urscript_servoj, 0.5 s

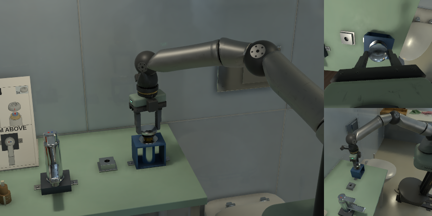R joints -15 65 49 57 -45 75 -137, 598 395 129, 0 0 -100, 22 -98 0, 58. Torso joints 531. Camera -838 687 898, 88 -21 -43, -23 -97 0
servoj([-0.2599, 1.1276, 0.8472, 0.9910, -0.7788, 1.3021, -2.3946])
rq_move(121)
set_torso([0.531])

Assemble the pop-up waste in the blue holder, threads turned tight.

servoj([-0.2607, 1.1349, 0.8395, 1.0014, -0.7847, 1.2840, -2.3882])
rq_move(144)
